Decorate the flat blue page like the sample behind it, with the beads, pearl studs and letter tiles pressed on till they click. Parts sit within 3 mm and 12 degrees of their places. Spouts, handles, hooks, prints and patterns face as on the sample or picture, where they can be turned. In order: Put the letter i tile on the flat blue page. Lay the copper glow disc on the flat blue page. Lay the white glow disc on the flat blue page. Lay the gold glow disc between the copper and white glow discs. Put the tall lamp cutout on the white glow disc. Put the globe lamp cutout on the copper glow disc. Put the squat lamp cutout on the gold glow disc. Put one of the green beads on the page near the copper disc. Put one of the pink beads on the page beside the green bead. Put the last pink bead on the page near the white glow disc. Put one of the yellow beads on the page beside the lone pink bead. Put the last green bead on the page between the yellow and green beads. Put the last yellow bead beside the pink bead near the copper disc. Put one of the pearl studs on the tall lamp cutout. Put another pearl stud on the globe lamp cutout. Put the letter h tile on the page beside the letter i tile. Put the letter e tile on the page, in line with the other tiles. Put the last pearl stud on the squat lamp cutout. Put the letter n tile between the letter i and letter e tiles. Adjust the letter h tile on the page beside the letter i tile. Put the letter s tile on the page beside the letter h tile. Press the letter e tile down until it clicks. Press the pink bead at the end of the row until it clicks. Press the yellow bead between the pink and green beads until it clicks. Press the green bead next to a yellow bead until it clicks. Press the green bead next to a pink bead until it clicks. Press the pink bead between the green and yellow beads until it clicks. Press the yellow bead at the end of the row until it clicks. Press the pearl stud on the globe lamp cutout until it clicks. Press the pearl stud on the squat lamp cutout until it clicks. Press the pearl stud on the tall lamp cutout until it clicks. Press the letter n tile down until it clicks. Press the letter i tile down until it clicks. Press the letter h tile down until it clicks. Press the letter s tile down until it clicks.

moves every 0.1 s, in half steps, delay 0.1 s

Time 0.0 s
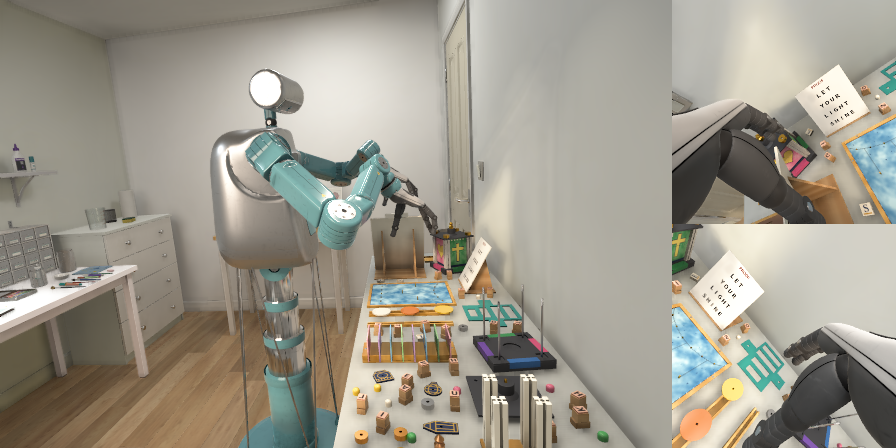C510 R556560541500600500600500505096t515488623i521606624m504606625e501539479 L560546621500600500400500495096t515512623i521394624m504394625e508519685

hold
R498506483t500506501i500494501m500494500 L492492516
R495516457t500511501i500489501m500488500 L479478540500502500500
R489526429500502500500t500511501i500488501m500488500 L467462564500504500500
R486534410t500512500i500488500m500488500 L458454582500506500500
R487538399499504502500t500512500i500489500m500488500 L456450592500508500500
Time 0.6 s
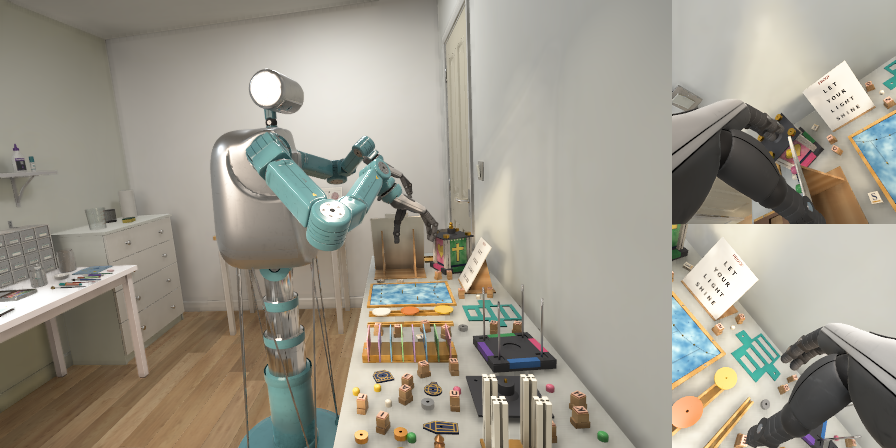C510 R554564531500600500600500504081t515499624i521594626m504595625e495538472 L556541631500600500400500497096t515512623i521394624m504394625e503517692

R487540398t500512500i500489500m500488500 L455448594499508502500
R488540404499504502500t500513500i500489500m500488500 L456448592499508502500
R487538414t500512500i500489500m500488500 L454448591500508500500
R490534433t500510500i500488500m500488500 L454448591502508501500
R495530457t500508500i500495500m500495500 L455448594502508501500
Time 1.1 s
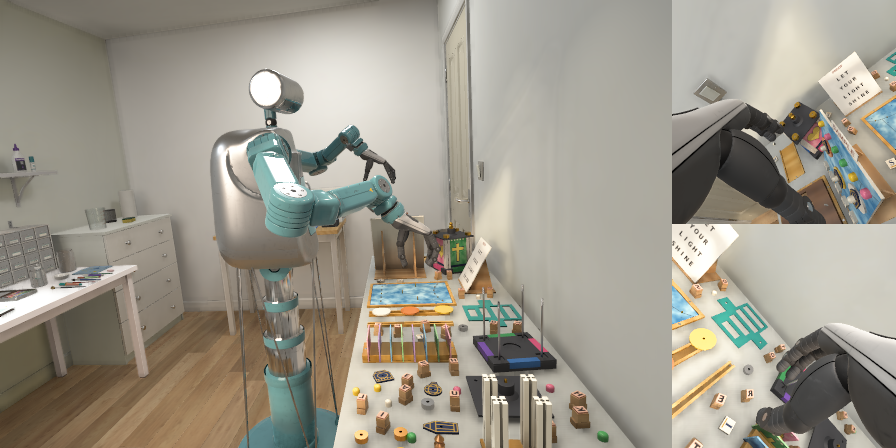C510 R551574506499600500600501502045t515517624i521577626m504577625e476525455 L544527655501600500400501505096t515512623i521394624m504394625e480506710

R498522477t500502500i500495500m500496500 L455448594499508502500
Rt500503500i500498500m500498500 L455448594499506502500
Rt500504499i500495499m500497499 L456450590500506500500
R500500500t501517496i500488497m500493498 L459452585500506500500
Rt500504499i500497499m500498499 L470466560e439474495
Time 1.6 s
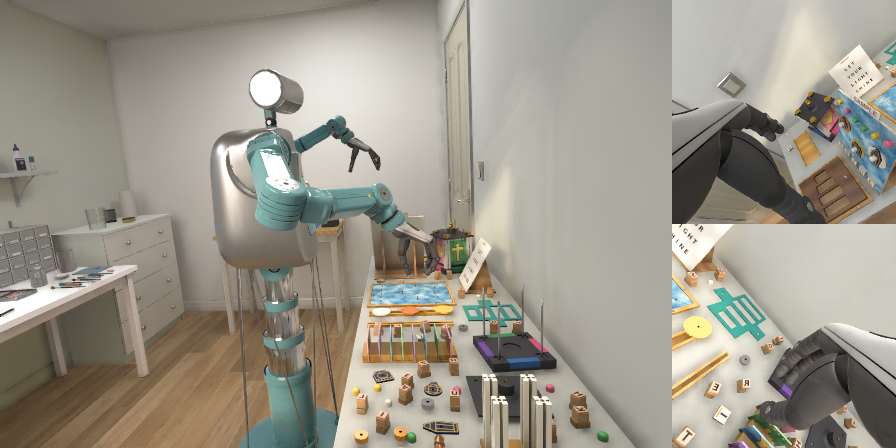C510 R550578502499600500600501502031t515524624i521569625m504570625e472521452 L532513680500600500401500511096t515512623i521394624m504394625e451490717

Rt500497501i500504501m500501501 L487484528
hold
hold
Ri500501500
R500504500 L500506500
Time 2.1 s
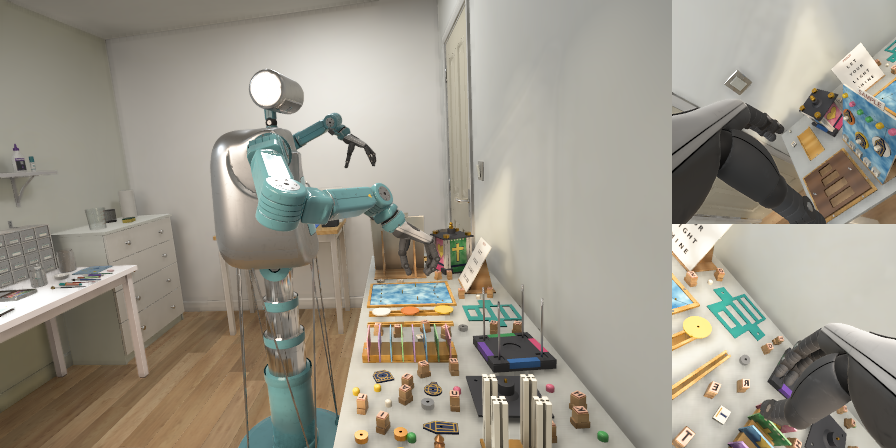C510 R550578502499600500600501502031t515524624i521570626m504570625e472521452 L529510685500600500401500512096t515512623i521394624m504394625e443486716

R500516500e502514501 L500516500e498508499
R500532500e502532501 L502530501e497518497
R500544500501502502500e502546501 L502544501e495528497
R502552501e501552502 L502552501e491526496
R500554500500500500500e499550502 L500554500e489522495
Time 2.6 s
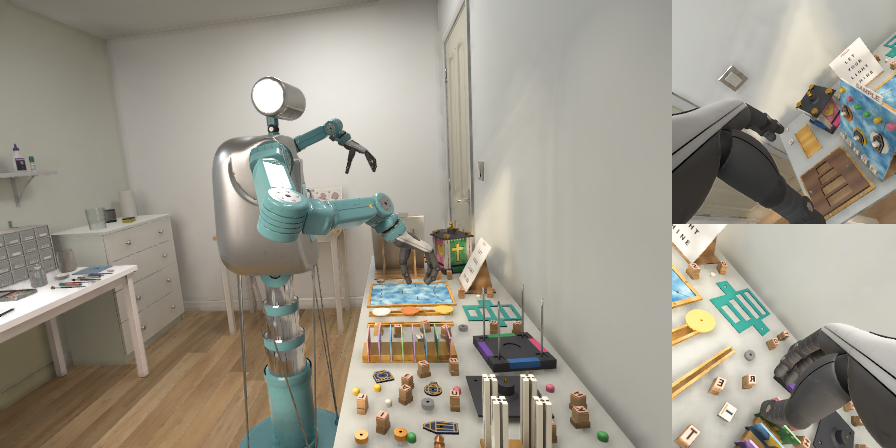C510 R550585502498600500600502501031t515523625i521570625m504570625e472527452 L530518685500600500401500512096t515512623i521394624m504394625e442490716

R500544500e500544500 L500544500e493524494
R500540500e502542499 L500542500e497528495
R500542500e502540499 L500542500e497530495
R500542500e502540499 L500542500e497528495
R500540500e502538499 L500540500e497526495
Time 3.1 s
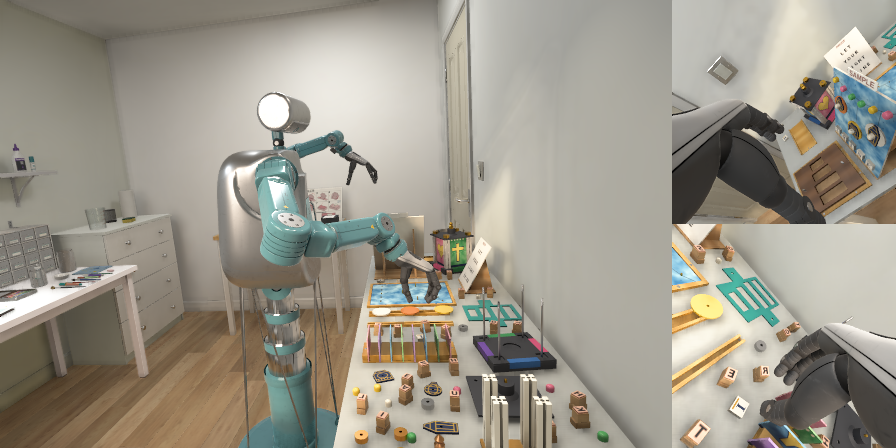C510 R550598502498600500600502501031t515523625i521570625m504570625e473539452 L530530685500600500401500512096t515512623i521394624m504394625e440497715

R500540500e503536497 L500538500e497526495
R500538500e503534497 L500538500e498526493
R500538500e503536497 L500540500e496526493
R500538500e503536497 L498538499e494528492
R501530498e503532495 L498530499e496528493
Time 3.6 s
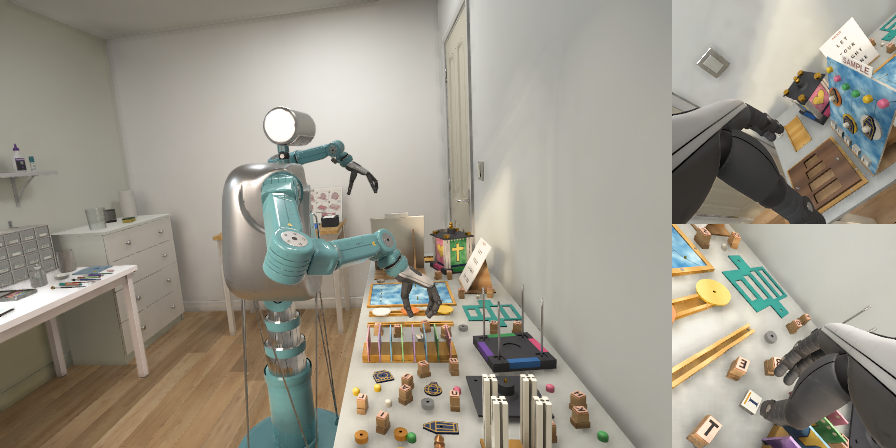C510 R550608502498600500600502501031t515523625i521570625m504570625e473549452 L530541685500600500401500512096t515512623i521394624m504394625e439504713

R500516500e501520496 L498516499e496518493
Re501508498
R500498500 L498498501
hold
hold
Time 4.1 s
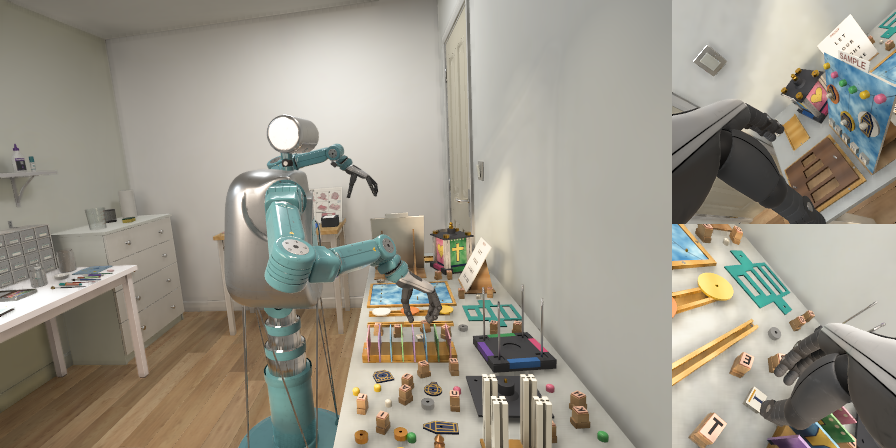C510 R550611502498600500600502501031t515523625i521570625m504570625e474553451 L529543685500600500401500512096t515512623i521394624m504394625e438508712

hold
R500520500500498500500
R500540500501496498500
R500550500501494498500
R500548500500494500500
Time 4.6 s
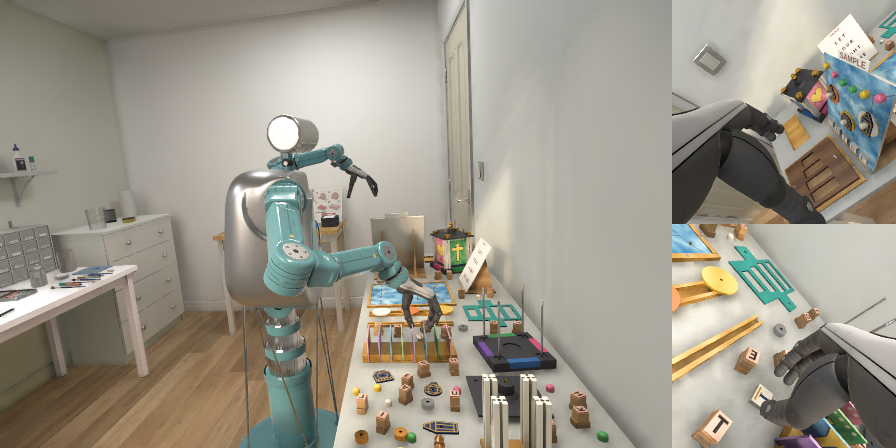C510 R550616502499600500600501503031t515523625i521570625m504570625e473555452 L529543685500600500401500512096t515512623i521394624m504394625e438508712

R500536500
R500524500
R500516500
R500510500
R500506500m500501500
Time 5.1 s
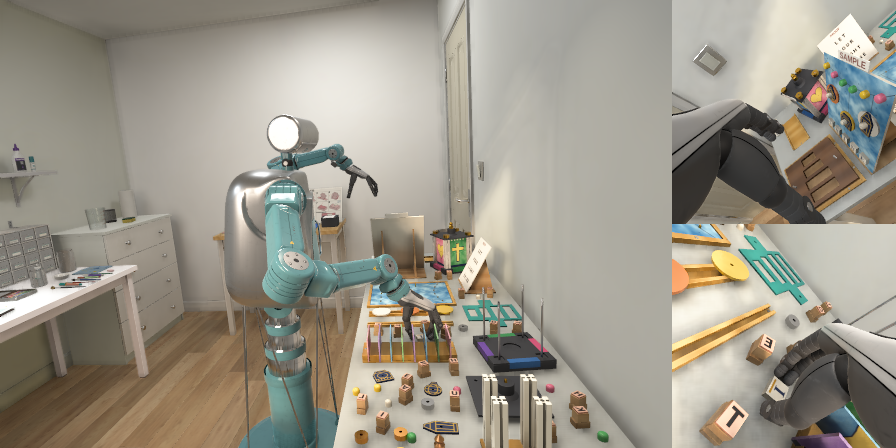C510 R550623502499600500600501505031t515523625i521569625m504569625e472560454 L529543685500600500401500512096t515512623i521394624m504394625e438508712

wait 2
Rt500506500i500496500m500496500
R499502498
Rm500495500
Rt500506500i500496500m500495500
R500502500i500496500m500495500
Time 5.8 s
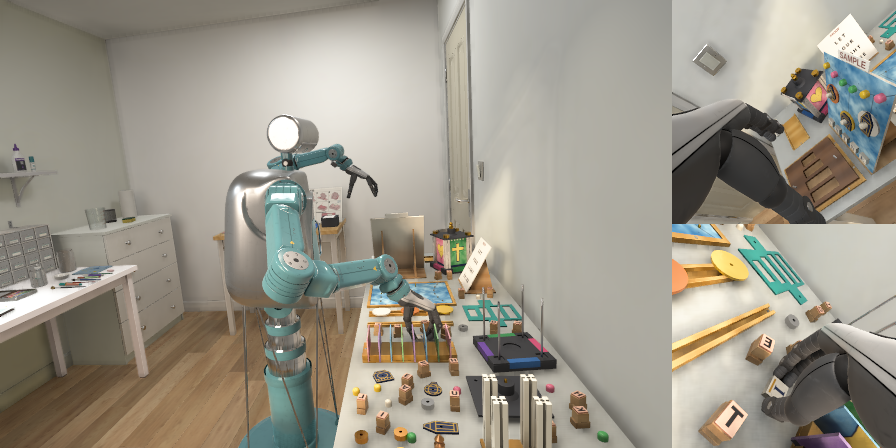C510 R550623502499600500600501505023t515528625i521566625m504566625e472560453 L529543685500600500401500512096t515512623i521394624m504394625e438508712

Rt500500499i500496500m499500500
Rt500504499i500499500m500499500
Rm500500499
Rt500506499m501499500
hold
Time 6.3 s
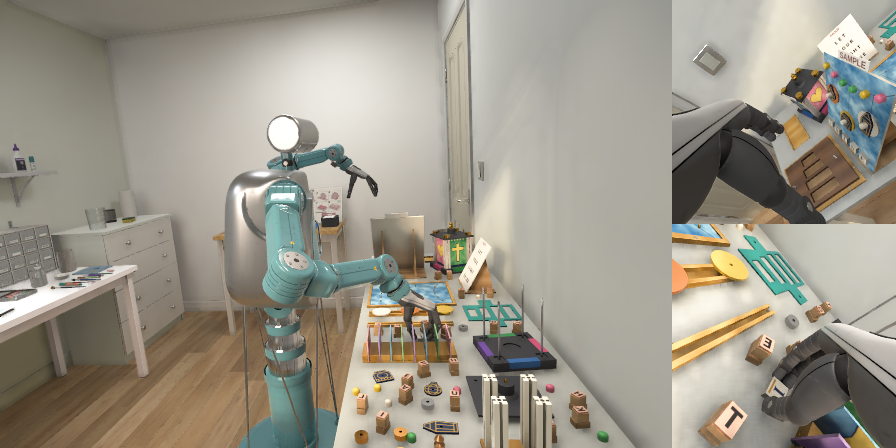C510 R550623502499600500600501505021t515528625i521564625m504564625e472560454 L529543685500600500401500512096t515512623i521394624m504394625e438508712

R500498500
R500494500
R500486500
R500478500t500504499i500498499m500497499
R500470500
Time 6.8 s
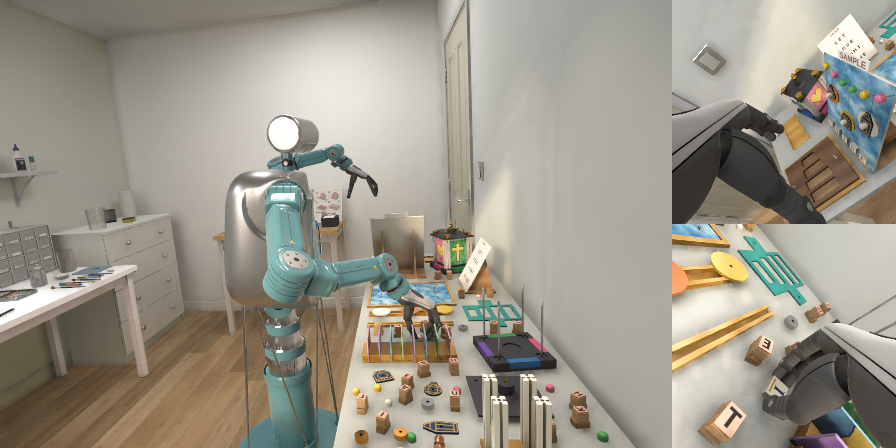C510 R550622502498600500600502505021t515529625i521565626m505565626e472559453 L529543685500600500401500512096t515512623i521394624m504394625e438508712

R500468500
R500478500
hold
hold
hold
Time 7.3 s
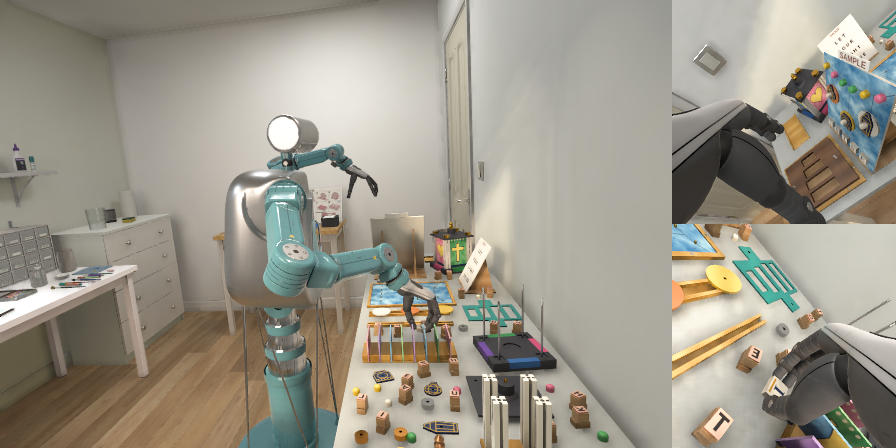C510 R550616502498600500600502505021t515529625i521565625m505564626e473556452 L529543685500600500401500512096t515512623i521394624m504394625e438508712

R495482517500494500500
R492468539500486500500
R488472563498474499500
R486484579500466500500
R484492587500462500500
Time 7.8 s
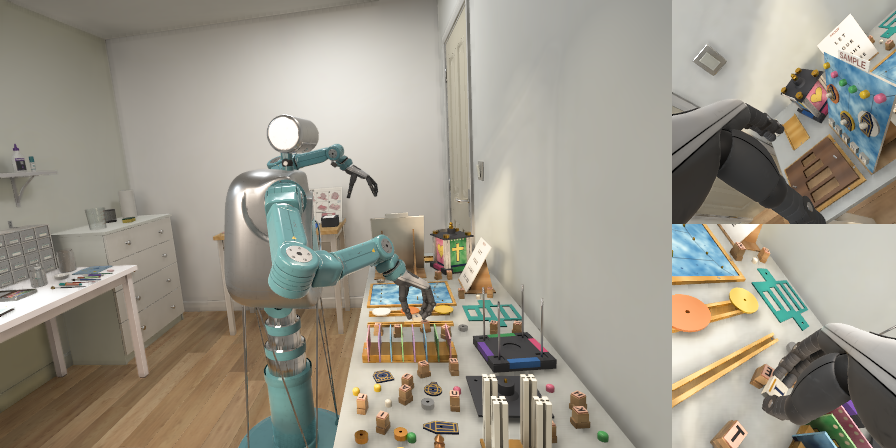C510 R548611511499600499598501519021t515529625i521565625m505564626e475557453 L529543685500600500401500512096t515512623i521394624m504394625e438508712

R483494589500460500500
R483498589500460500500
R483500589502460501500
R483500589502460501500
R484500587500462500500
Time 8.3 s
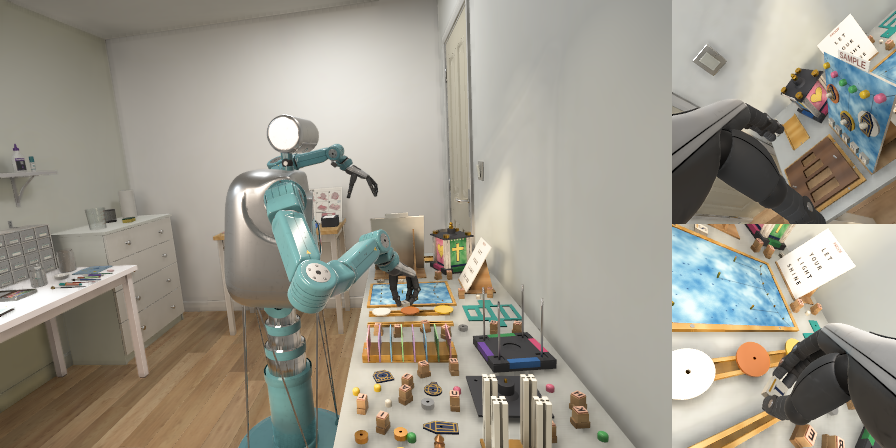C510 R544610535499600499585501552021t515529625i521565625m505564626e483569461 L529543685500600500401500512096t515512623i521394624m504394625e438508712

R484500587500462500500
R484500587500462500500
R484500587500460500500
R483500589500460500500
R483500589502462501500
